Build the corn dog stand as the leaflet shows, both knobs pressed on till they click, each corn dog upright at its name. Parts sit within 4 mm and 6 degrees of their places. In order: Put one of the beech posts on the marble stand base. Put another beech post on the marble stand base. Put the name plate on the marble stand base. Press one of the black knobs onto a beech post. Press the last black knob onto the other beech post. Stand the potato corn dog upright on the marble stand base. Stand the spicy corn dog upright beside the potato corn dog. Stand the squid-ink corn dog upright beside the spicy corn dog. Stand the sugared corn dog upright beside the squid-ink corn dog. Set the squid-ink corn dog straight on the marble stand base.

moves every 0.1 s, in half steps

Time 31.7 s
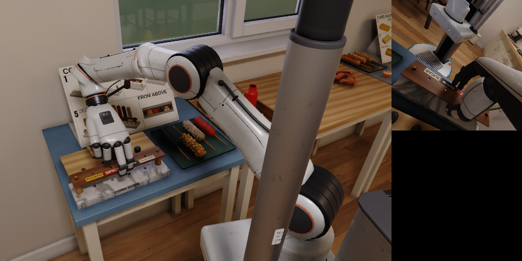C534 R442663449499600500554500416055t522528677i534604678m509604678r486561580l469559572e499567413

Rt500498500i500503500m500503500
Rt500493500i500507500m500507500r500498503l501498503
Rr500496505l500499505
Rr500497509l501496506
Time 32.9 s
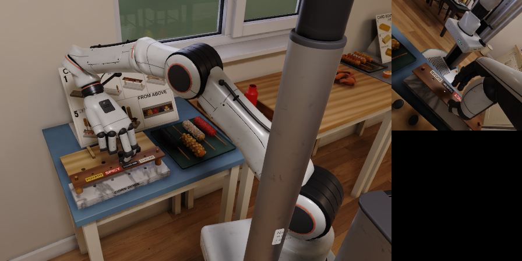C534 R443653452498600500575501434036t522541675i533598677m509597677r486557592l469555583e498566411

R507494526501438498500t502520495i499488498m500488497r500501497l501501497
R507492526503436499500t500500501i500500501m500499500r500500501l501500500
R509492524503438499500t499490502i501504501m500505502l500500502
R509492524503438499500
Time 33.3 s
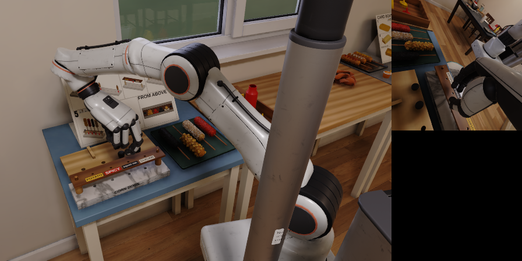C534 R444652458498600499597502475031t522542676i533595678m509594677r486557593l470555584e497564407

R509494527503438499500l500500501
R510494525503438499500
R510496525504436498500
R509498524503440499500
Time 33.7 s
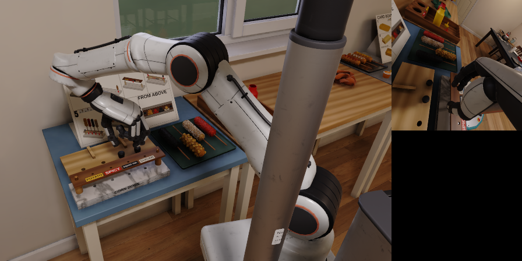C534 R446651464499600499597501523042t521535676i534598678m509598678r486557594l470555585e501556401

R509502524503440499500
R509502527503438499500
R507504526502438501500
R507506526502438501500
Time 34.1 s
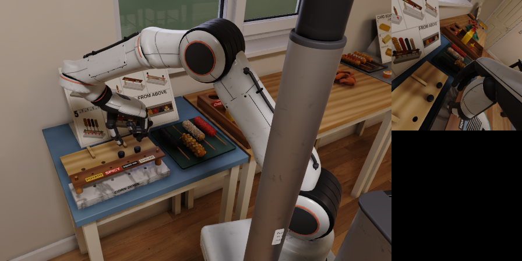C534 R447653470500600499577501564042t521535676i534598678m509598678r486557594l470555585e508548397

R510510525502438501500
R510510525503436502500
R509510527503436502500
R507510526502440501500
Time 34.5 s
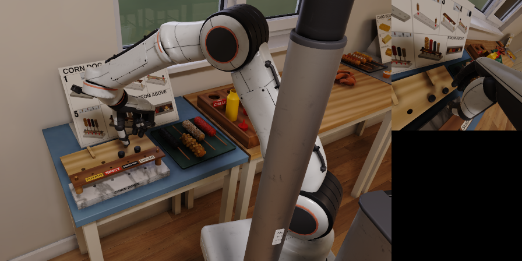C534 R448655476500600499539501592042t521535676i534598678m509598678r486557594l470555585e517540394

R507512526502440501500
R510512525503440502500
R510510522502448504500
R508512517501460503500
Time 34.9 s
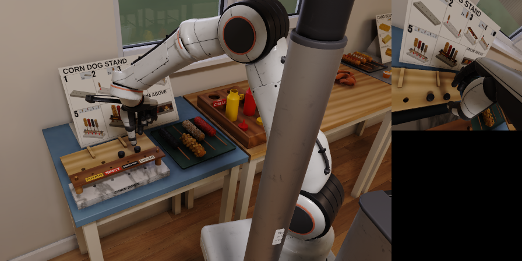C534 R450658481500600500496500600042t521535676i534598678m509598678r486557594l470555585e524537394

R505518510501474503500
R504522505502488501500
R502514501502496501500
hold
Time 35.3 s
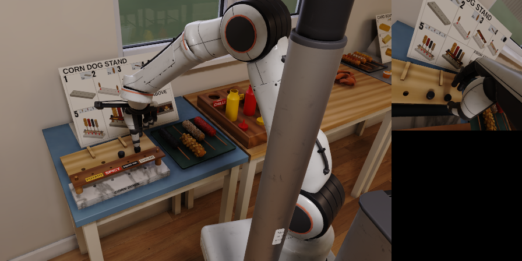C534 R450662482500600500484500599042t521535676i534598678m509598678r486557594l470555585e525537396

R503498499
hold
R503500499
R504512500
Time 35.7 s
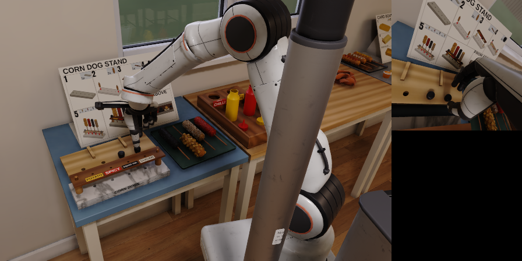C534 R450663483499600500484500599042t521535676i534598678m509598678r486557594l470555585e525537396

R506524499
R506534499
R503536499502500501500
R502530501
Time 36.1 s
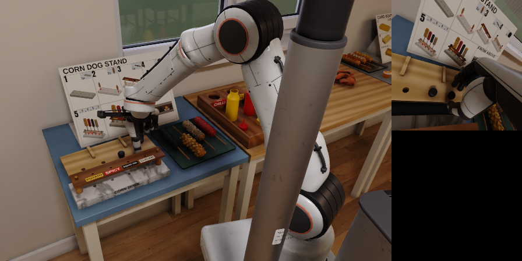C534 R450671483499600500484500599042t521535676i534598678m509598678r486557594l470555585e522539398

R501520498
R501510498
hold
hold
hold
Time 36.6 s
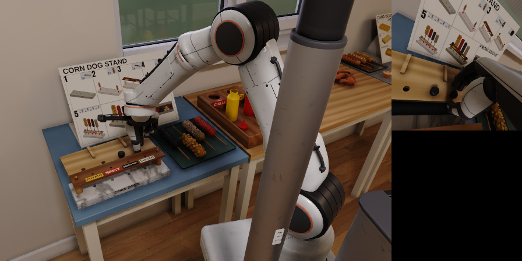C534 R450673483499600501484499599042t521535676i534598678m509598678r486557594l470555585e521540400

Rt500506500i500496500m500495500
Rt500511500i500490500m500489500
Rt500512500i500490500m500488500
Rt500509500i500490500m500495500
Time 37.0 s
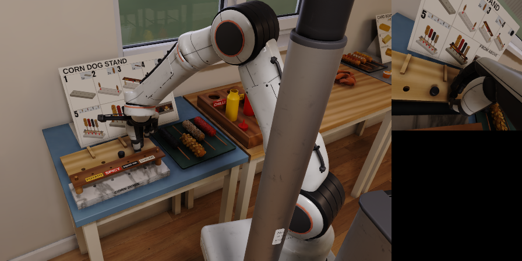C534 R450673483499600501484499599020t521546676i534588678m509587678r486557594l470555585e521540400

Rt500502500i500496500m500495500
Rt500499500i500496500
Rt501502499i499500499m500498499r500500499l501500499
Rt501507498i499499499m500498498r500500496l501500496
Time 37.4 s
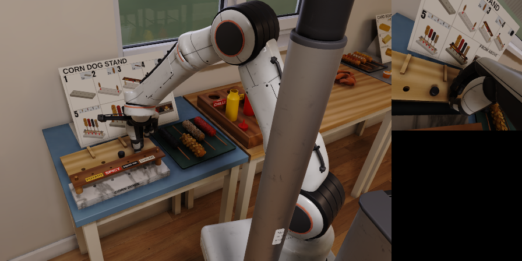C534 R450673483499600501484499599017t521547676i534586678m509584678r486557593l470555584e521540399

Rt501510497i499498499m500498498
Rm500497499r500500496l501501496
Ri499496499m500496499r500500496l501501496
Ri499495499r500500496
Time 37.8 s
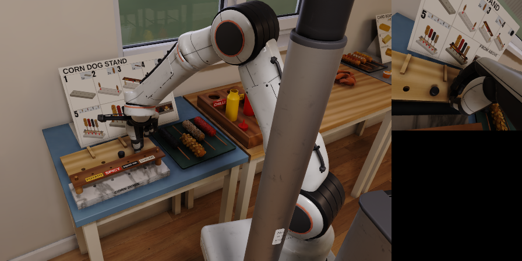C534 R450673483499600501484499599015t522549675i533587678m509585677r486557588l470556579e521540400

Rt500508498r500501496l500501497
R504486498m500495498r500501496l500501497
R505468496t500509498i500494498r500501496l500501497
R514442490r500501496l500501497
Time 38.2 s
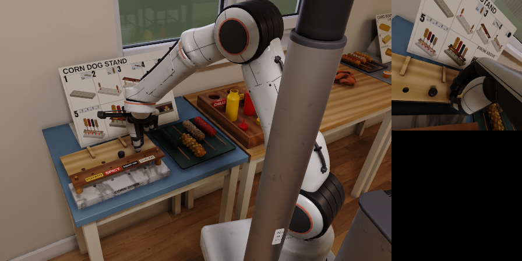C534 R451668482499600501484499599015t521549676i534586678m509584677r486558583l470558575e522539398

R525422478502498501500t500510497i499494498l500501497
R545424462t501512497m499494498r499502498l500501498
R565444444503500502500t501513496i499494498r499502498l500501499
R572468441
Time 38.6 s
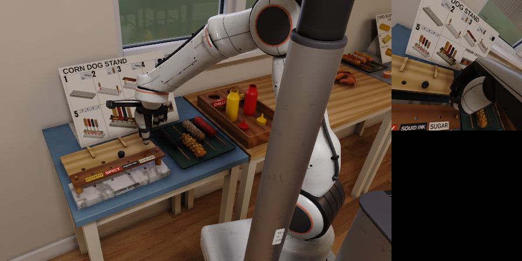C534 R461654473497600504483496599014t521549676i534585677m508584678r486560580l469559572e536531387

R567478445502500501500r500502499
R551490459
R530506474500500500500
R516512489
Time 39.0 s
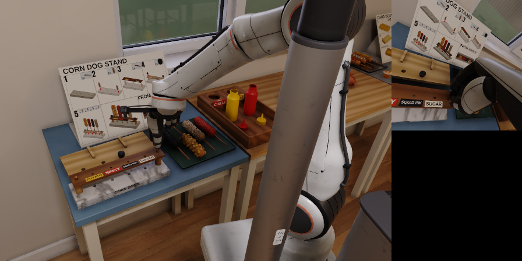C534 R470653466496600505483494598014t521550676i534586678m508583677r486561580l469559572e546527378

R508508495
hold
hold
hold
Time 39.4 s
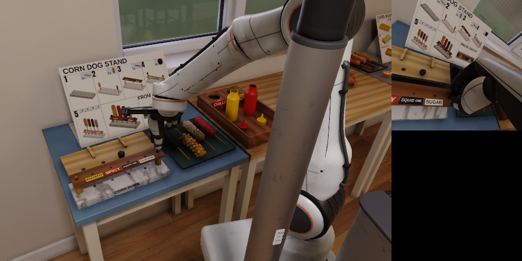C534 R471654466497600505483495598014t521550676i534586678m508583677r486561580l469559572e546527378

R503502499t502522492i497488496m500490495r500499501l501500501
R503506499t504536485i496480493m499483492
R501508498t505540483i496478492m499481491
R501510498t505539483r499501499
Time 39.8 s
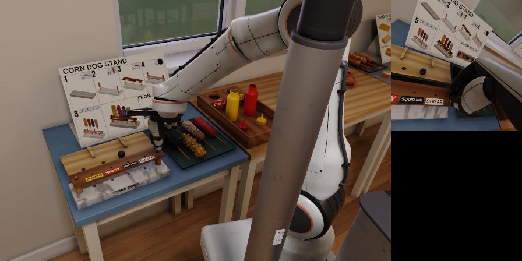C534 R471655465497600505483495598011t521551675i534585678m507582677r486560581l469559573e545527379

R503510499t505539482i496478491l500500499
R503510499m500481491
R503508499500500500500
R501510498
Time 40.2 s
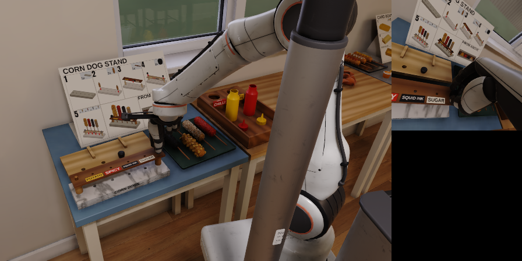C534 R471658465497600504483495598011t521552675i535585678m508583677r485561580l469559572e544528380

R503510499t504537484m500482491
R503510499t504536484
R503516499t504535485i495479492
R503520499t504534485m499483492
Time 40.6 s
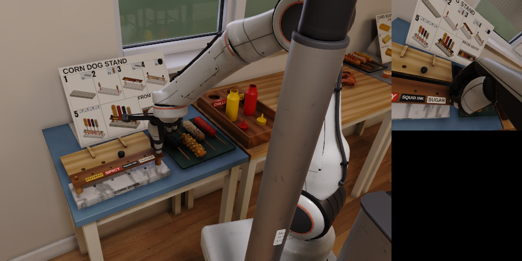C534 R471658465496600505483495598011t521551675i535585678m509583677r485561580l469559572e543528380

R503524499t505535485i496482493
R503526499
R503530499t505538483i496480492m498482491
R502500501500500500500
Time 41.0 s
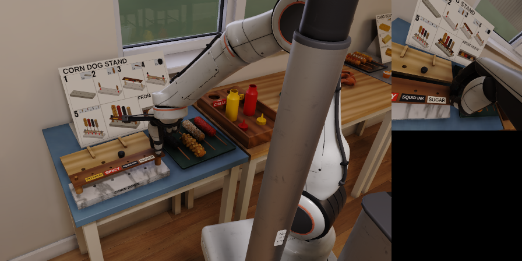C534 R471659465496600505483494598011t521551675i535585677m508582676r485561580l469559572e542528381

R503498499498500499500t505540482i495480492m499482491
hold
hold
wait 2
Rt504529489i497485495m499487494
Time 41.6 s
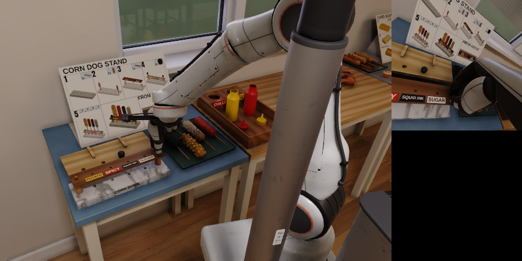C534 R471658465497600504483495598011t521551675i534585677m509582677r485561580l469559572e543528380

R503500499t501509498i499496499m500496499
Rt500499500i500501500m500501500
Rt500499500i500501500
Rt500499500i500502500m500502500
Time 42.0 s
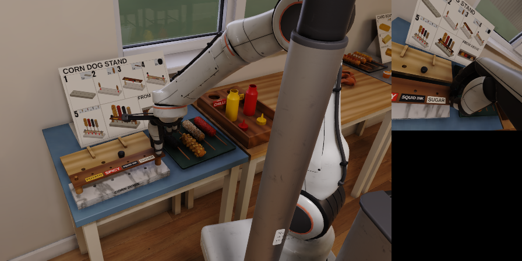C534 R471658465497600504483495598016t521548676i535587678m508584677r485561580l469559572e543528380

Rt500498500i500502500m500502500
Rt500493500i499506500m500507500r500499502l500499502
Rt500489500i499510500m501512500r501497505l501498505
R501486498t500494500i499506500m501507501r501496505l501498504
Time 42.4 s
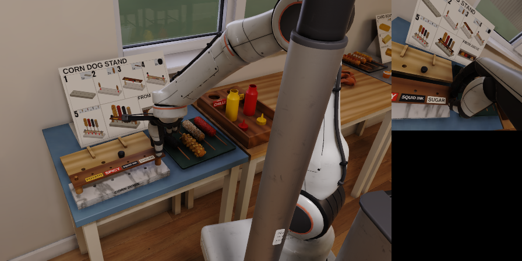C534 R471659465497600504483495598033t521540676i534595678m509593677r486559583l469558576e543528380

R498466499498502499500t500493501i500507500m500507501r500498509l502497505
R474464507498510499500i500502500l502497505
R433482520498522499500r500500506
R400506528497532498500r500500503l500500503
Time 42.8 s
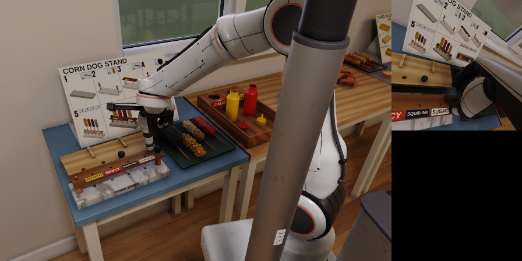C534 R461653468498600504495496600041t521535677i534598678m509598678r486557592l470554581e540529382

R388520532495538497500m500501500r500500503l500500502
R395524529497536498500l500500502
R412522523498528499500l500501502
R437522518499520502500
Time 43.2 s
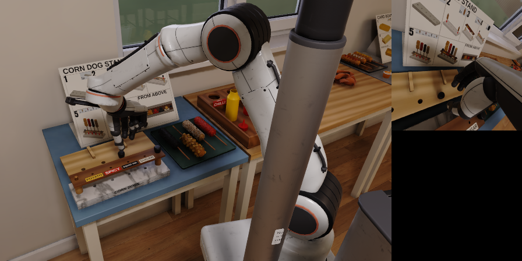C534 R440659474501600500520499598042t521535677i534598678m509598678r486557594l470555584e516540393

R468524510499512502500
R491520504
hold
hold
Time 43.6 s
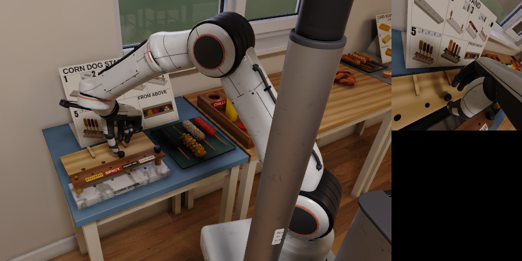C534 R437663475500600500523500597042t521535677i534598678m509598678r486557594l470555584e510545396

hold
hold
R503510499502500501500
R503524499
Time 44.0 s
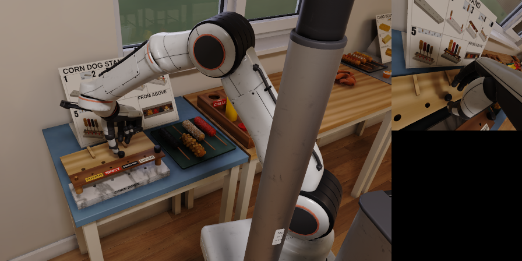C534 R437664475500600500523500597042t521535677i534598678m509598678r486557594l470556584e510545396

R503534499502500501500
R503534499
R503528499
R501518498
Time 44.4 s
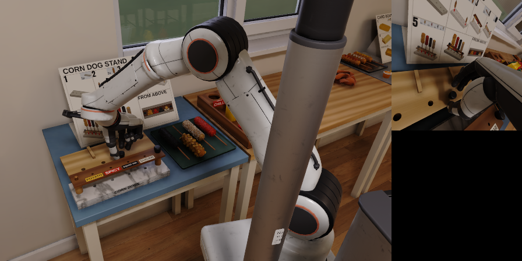C534 R437671475500600501523499597042t521535677i534598678m509598678r486557594l470556584e508548397

R501508498
hold
R503498499
hold
Rt500504500i500498500m500497500
Rt500510500i500492500m500492500
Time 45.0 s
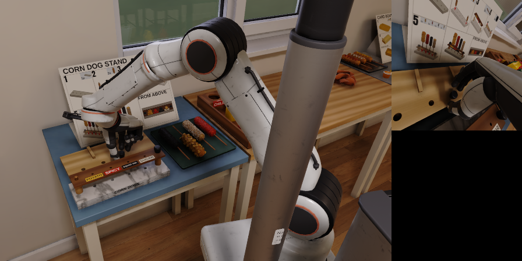C534 R437672475500600501523499597038t521537677i534597678m509597678r486557594l470556584e507548398

Rt500513500i500489500m500488500
Rt500510500i500488500m500488500
Rt500505500i500495500m500495500
Rt500500499i499500500
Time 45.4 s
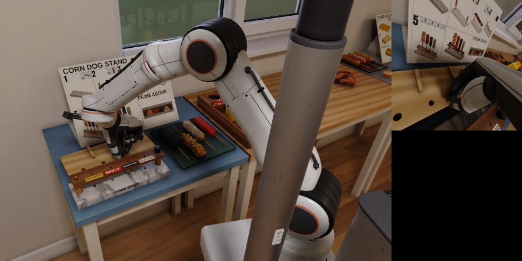C534 R437672475500600501523499597018t521547677i534586678m509586678r486557594l470556584e507548398

Rt501506497i499499499m500499498r500500498l501500499
Rt501512496i499496498m500495497r500500496l501501496
Rt501514496i499493498m500494497r500500496
Rr500500496l501501496
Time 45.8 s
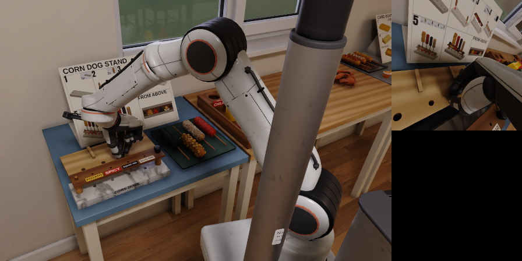C534 R437672475500600501523499597015t522550676i534586678m509586677r486557590l470556581e507548398

Rm500494498r500500496l501501497
Rr500500496l501501497
Rr500501496l500501497
R501496498r500501496l500500497
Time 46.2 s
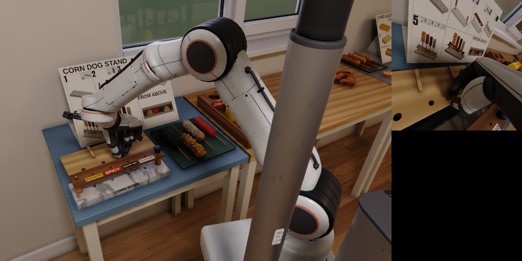C534 R437672475500600501523499597015t522550676i533586678m509585677r486558585l470558577e507548398

R500480496r500501496l500501497
R497460489500498500500
R489440472502494501500r499501497l500501497
R477430450502490501500
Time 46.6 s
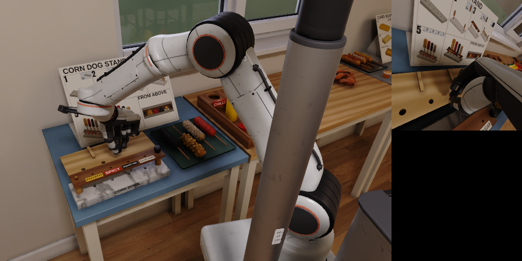C534 R435663471499600502520498598015t522550676i533586678m509585677r486558581l469559573e510545395

R467434428502488501500
R460448416502484501500r500502499l500501499
R455468406502482501500
R454486403503482499500
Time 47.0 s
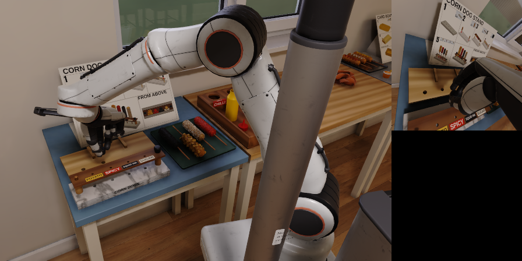C534 R425654452498600504508496600015t522550676i533586678m509585677r486560580l469560572e514540385

R453492402502482501500
R457492407502484501500
R462488417500484500500
R469490436499486502500
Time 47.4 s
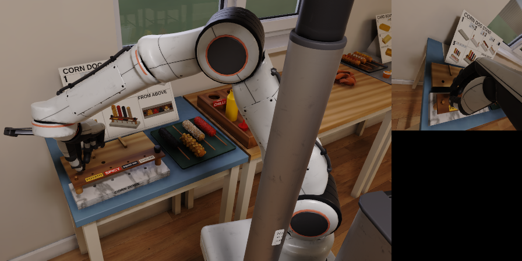C534 R416652433498600506496494600015t522550676i533586678m509585677r486560580l469560572e513539378

R482500461499492502500
R492512479t500511497r499501499
R497510493
hold
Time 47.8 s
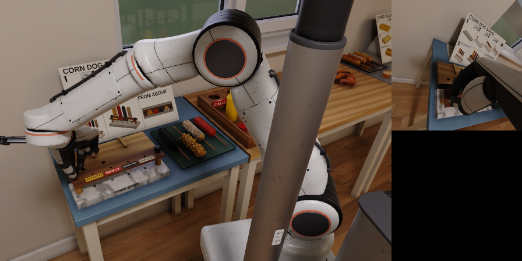C534 R414653429497600506494494600015t521550676i533586678m509585677r485561579l469560572e511539376

hold
hold
R503500499t500516495i499492497m499492497r500500501l501499501
R503504499t502529489i498485495m499486494l501499502
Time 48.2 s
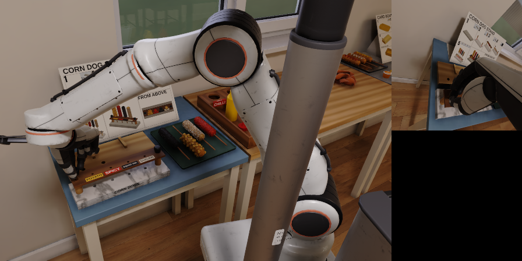C534 R414653429497600506494494600014t521550676i534585677m508585677r485561580l469559572e511539376

R503508499t504540483i497480492m499481491
R501510498498498499500t505540482l501500500
R500510500i496479492m499480490r500501499l500500499
R500508500
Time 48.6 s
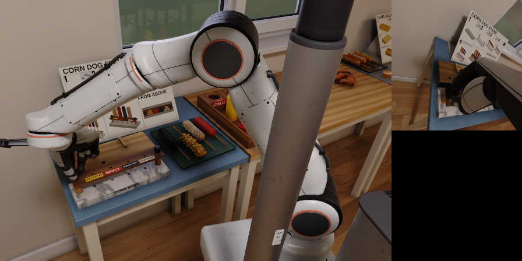C534 R414656429498600505493495600011t521552675i535585677m508584677r486561580l469559573e510540377

R503508499
R503510499m500481491
R503510499
R503508499
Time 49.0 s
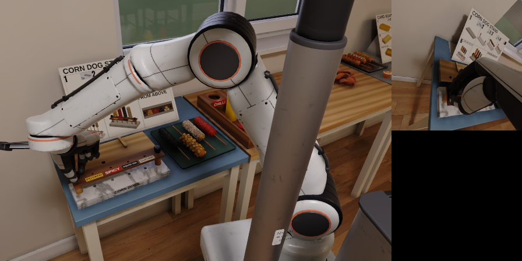C534 R414658429497600505493495600011t521552675i535585678m509584677r486561580l469559572e510541377

R503512499
R503516499
R503520499
R503526499
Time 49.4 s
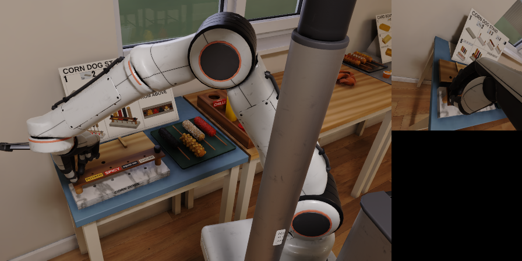C534 R413658429497600505493494600011t521552675i535585678m509584676r486561580l469559572e509541377

R503530499t505539482i495480492r500500499
R504532500
R504536500
R502500501498500499500
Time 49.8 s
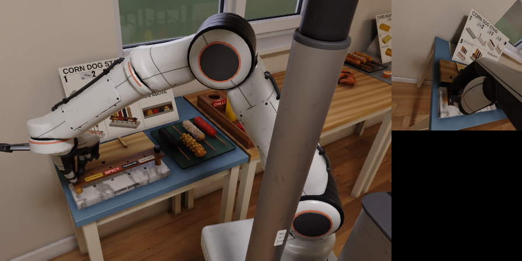C534 R413658429497600505493494600011t521552675i534585677m508583676r486561579l469559572e509541377

hold
hold
R504502500
hold
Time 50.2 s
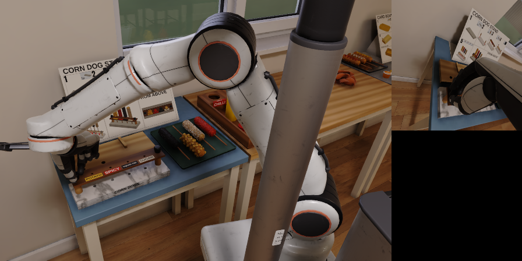C534 R413658429497600505493495600011t522552675i534586678m509584677r486561579l469559572e509541377

hold
R504500500t503529489i497485495m499486494
Rt501509498i499496499m500496499
R503500499t500499500i500501500m500501500
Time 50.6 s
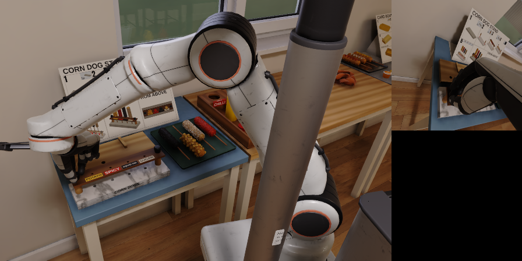C534 R413658429497600505493495600013t522551676i535586678m508584677r486561579l469559572e510541377

R503500499t500499500i500501500
Rt500499500i500502500m500502500
Rt500498500i500502500m500502500
Rt500492499i499506499m500507500r500499502l500499502
Rt500487500i499510500m501511501r500498506l501498505
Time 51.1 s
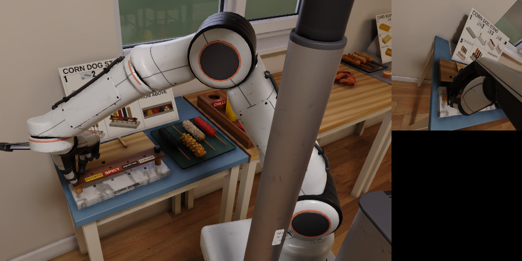C534 R414658429497600505493495600021t522547676i535590678m508588677r486561580l468559572e509541377

Rt500490501i499507501m501508501r500498505
Rt500496501i500501501m501502501r500498508l501498507
R503484499498500499500t500495501i500503500m500505500r500500505l501499505
R504464500t500492500i500507499m500508500r500501505l500500504
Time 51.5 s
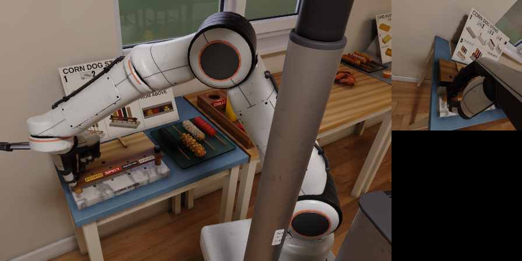C534 R414658429497600504493496600038t522537677i534596678m509596678r486558589l469556580e510540377

R518456513493494489500i500507500r500500503l501500502
R538464530482484472500l501500503
R550474545472478461500r500499502
R555482548470476460500r500499502l500500502
